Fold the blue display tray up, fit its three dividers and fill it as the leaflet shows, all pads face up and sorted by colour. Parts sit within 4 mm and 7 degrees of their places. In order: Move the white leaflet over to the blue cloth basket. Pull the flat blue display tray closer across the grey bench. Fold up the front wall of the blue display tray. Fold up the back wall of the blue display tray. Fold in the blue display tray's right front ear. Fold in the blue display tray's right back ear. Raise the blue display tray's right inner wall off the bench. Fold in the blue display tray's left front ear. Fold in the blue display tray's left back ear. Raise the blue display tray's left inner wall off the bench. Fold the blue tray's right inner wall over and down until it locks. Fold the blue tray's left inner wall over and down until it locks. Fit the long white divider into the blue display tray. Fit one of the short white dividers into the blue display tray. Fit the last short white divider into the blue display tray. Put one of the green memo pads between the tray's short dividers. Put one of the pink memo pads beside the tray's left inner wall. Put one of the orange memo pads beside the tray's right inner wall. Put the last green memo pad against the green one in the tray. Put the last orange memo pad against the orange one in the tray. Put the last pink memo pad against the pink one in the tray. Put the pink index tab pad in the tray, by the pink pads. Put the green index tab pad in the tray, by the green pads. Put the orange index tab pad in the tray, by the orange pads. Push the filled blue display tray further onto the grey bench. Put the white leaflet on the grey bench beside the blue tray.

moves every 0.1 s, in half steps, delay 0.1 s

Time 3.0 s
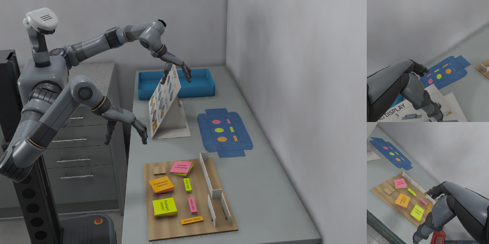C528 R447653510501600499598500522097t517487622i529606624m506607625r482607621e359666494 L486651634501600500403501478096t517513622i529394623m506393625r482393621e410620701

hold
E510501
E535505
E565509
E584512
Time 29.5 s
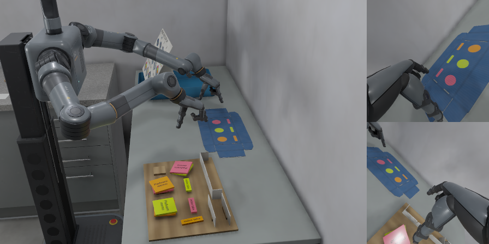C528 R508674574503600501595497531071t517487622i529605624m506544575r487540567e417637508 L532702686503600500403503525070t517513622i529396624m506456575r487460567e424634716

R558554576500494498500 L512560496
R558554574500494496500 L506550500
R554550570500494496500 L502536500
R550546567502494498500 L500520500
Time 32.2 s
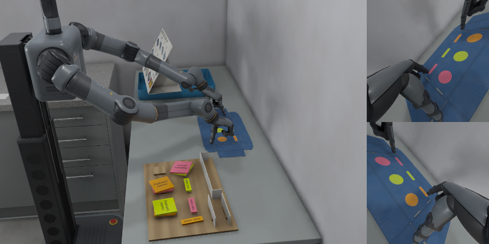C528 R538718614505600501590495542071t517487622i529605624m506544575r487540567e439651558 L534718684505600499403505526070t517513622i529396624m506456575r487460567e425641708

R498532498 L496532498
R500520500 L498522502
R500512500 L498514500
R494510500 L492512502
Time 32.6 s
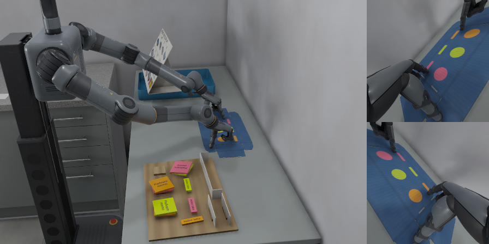C528 R538722614505600501590495542072t516487622i529605624m506544575r487540567e439651561 L533721683505600499403505526071t516514621i529396624m506456575r487460567e426643706

R486510500 L484510502t501499501
R470510501 L468510505
R450510506t502500500 L448510510t502500500
R430510508t503501500 L430510512
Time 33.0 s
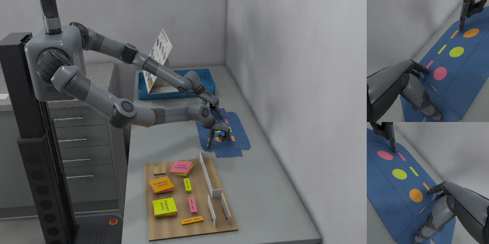C528 R532723615504600501590496542073t515486621i529605624m506544575r487540567e435655555 L527721684505600499403505526069t516512622i529396624m506456575r487460567e420644713

R420508508t503502501 L418512511t502501500
R414510509 L414512511
R414512509502500500500t503502501 L412512511t502500500
R412512509t503502501 L412512509
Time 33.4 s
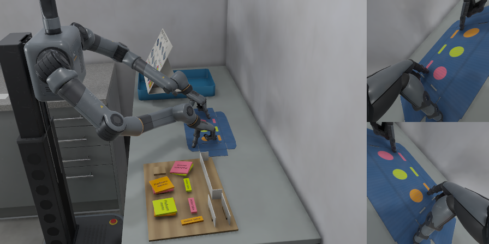C528 R514722617505600501590495543072t516487622i529605624m506544575r487540567e426662544 L509721686505600500403505526071t517514621i529396624m506456575r487460567e405645726

R412512509 L412512509t502498501
R412512507t504502501 L414512509
R412512509 L412514509
R412512509 L412514511
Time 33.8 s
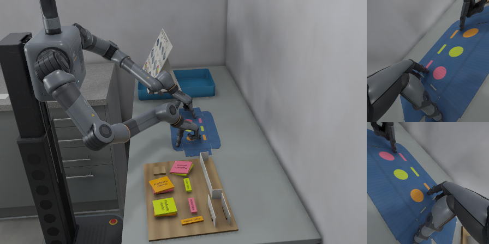C528 R495722619504600502590495543072t516487622i529605624m506544575r487540567e415667538 L491722688505600500404505526071t516514621i529396624m506456575r487460567e390645734

R412512509 L412512511
R418512508 L418512510t503498501
R428512508 L428512508
R444512506 L444512506
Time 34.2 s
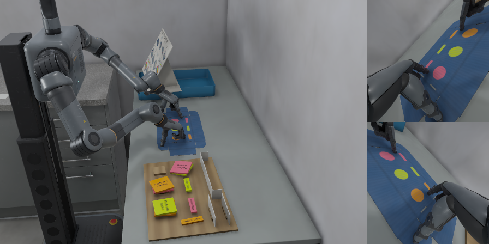C528 R478722620504600502590495543071t517487622i529605624m506544575r487540567e404671534 L474722690505600500404505526071t517513622i529396624m506456575r487460567e376642739

R464510503 L462512505
R480510501t504502501 L480512503498500498500
hold
L496512502
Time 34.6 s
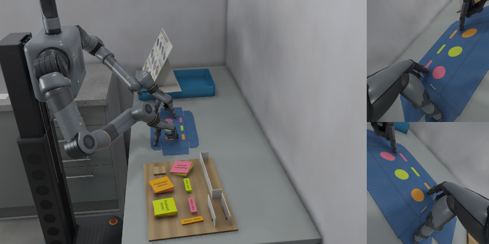C528 R474722621504600502590496543071t517488622i529605624m506544575r487540567e401672533 L469722690505600500404504527069t517512622i529396624m506456575r487460567e373640740

hold
hold
R496508502 L494510502
Rt504500500 L496508502
L496508502
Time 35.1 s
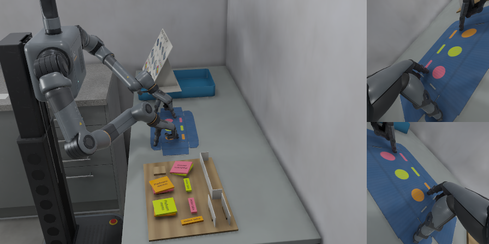C528 R474722621504600501590496543071t517488622i529605624m506544575r487540567e402672533 L469722690504600500404504527068t517511622i529396624m506456575r487460567e372640740

R496506500 L496506502
L500492500500500500500t502501500
L500474500500502498500
L504464492502512494500
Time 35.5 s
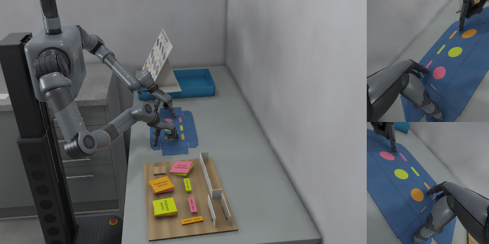C528 R473722621504600501590496543072t518487622i529605624m506544575r487540567e401672533 L469719690504600500404504527069t519512622i529396624m506456575r487460567e372638741

R498506500 L509474478506530492500t499501500
L517486467510542492500t498501500
Rt502501501 L519496465510546492500
L517500465510548492500
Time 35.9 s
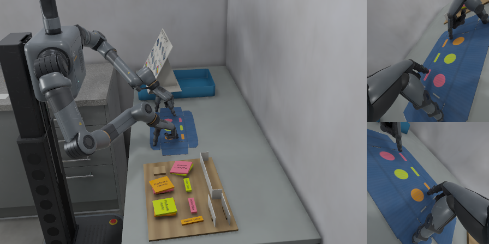C528 R473722621504600502590496543072t518486622i529605624m506544575r487540567e401672533 L472715684511599504416507553070t517513622i529396624m506456575r487460567e379633742

Rt502502501 L517502465510548492500
L517502467512548492500
L515502466512548492500
L515502464510548492500
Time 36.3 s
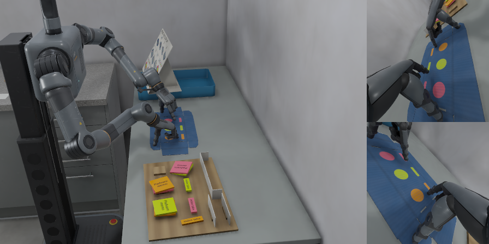C528 R473722621504600502590496543072t518487622i529605624m506544575r487540567e401672533 L475716677520598507441506581070t517513622i529396624m506456575r487460567e391628741

R498506500t501502501 L517502465510546494500
L517502467510546494500
L517502467512548492500e579440470
L513500474510538494500e569444468
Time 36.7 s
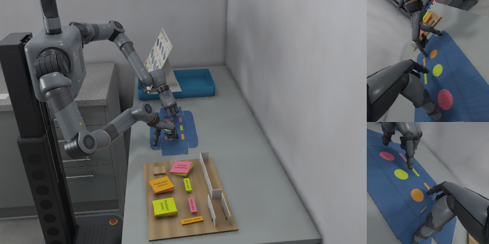C528 R473722621504600502590496543072t517487622i529605624m506544575r487540567e401672533 L479716669528596506474501597070t517513622i529396624m506456575r487460567e407618736

L508498488504518498500e539468479
L502500498e514490492
L498500500500500500500e500500500
Rt501503501
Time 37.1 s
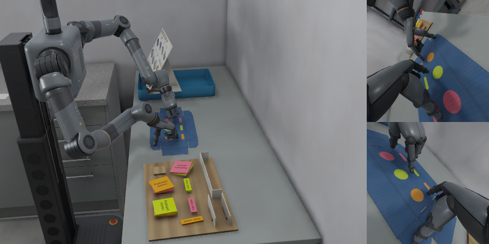C528 R473722621504600502590496543072t517487622i529605624m506544575r487540567e401672534 L480716667530595506482499598070t517513622i529396624m506456575r487460567e411613733

hold
hold
hold
L502504500
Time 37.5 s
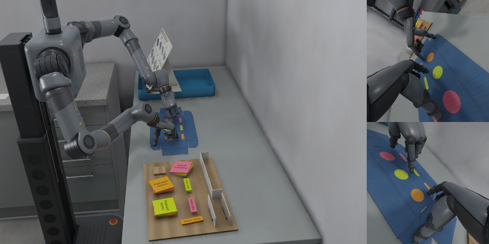C528 R473722621504600502590496543071t517487622i529605624m506544575r487540567e401672533 L480716667530595506482499598070t517513622i529396624m506456575r487460567e411614734

L504518498
L506534498
R500504498 L504538498
L500536498
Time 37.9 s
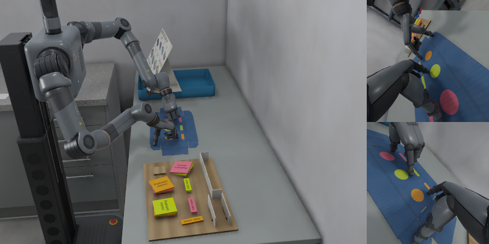C528 R473722621504600502590496543071t517487622i529605624m506544575r487540567e401672533 L481721667530595505482500598070t517513622i529396624m506456575r487460567e413617732

R500506500 L498536502i500498499
L500536502
R504508498t502501500 L500534500
hold
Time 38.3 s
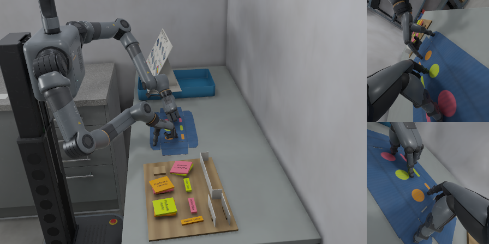C528 R473722621505600502590495543070t516488622i529605624m506544575r487540567e401672533 L481722667532595502481504598071t516514621i529397624m506456575r487460567e413617731

R504508498 Li500496499
Lt501498501
Rt503501500 Li500495498
Lt502498501
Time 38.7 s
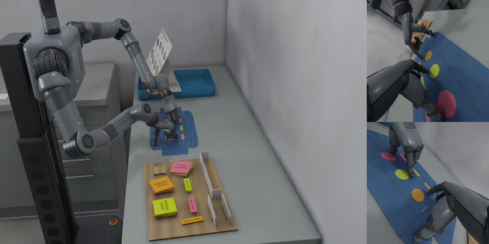C528 R473722621504600502590495543070t516488622i529605624m506544575r487540567e401672533 L481722667532595502481504598071t516514621i529396624m506456575r487460567e413617731

hold
Rt503502500 Lt502497501i501495498
Rt503504501
R504508500 Lt502496501i501494498
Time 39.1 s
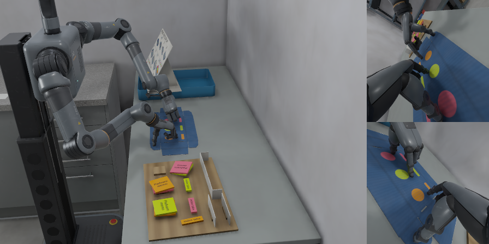C528 R473722621504600501590496543070t517488621i529605624m506544575r487540567e401672533 L481722667532595502481504598072t516515621i529397624m506456575r487460567e414617731

hold
Lt502495502
L500534500
R506508500 Li500495498
